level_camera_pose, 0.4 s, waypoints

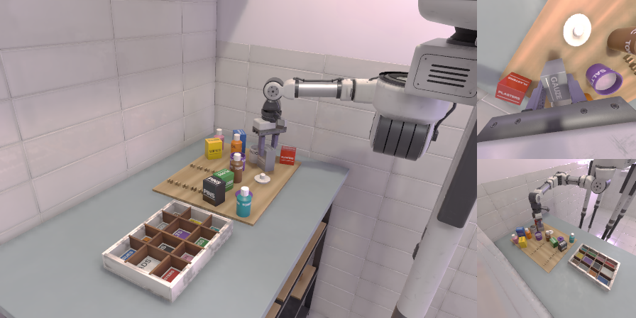R 129 484 1066, -1 100 0, -88 -1 -47, 39. Base. Camera 562, 2 44 90, 100 -6 0
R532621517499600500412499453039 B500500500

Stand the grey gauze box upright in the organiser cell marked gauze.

R528601512499600500408499461029
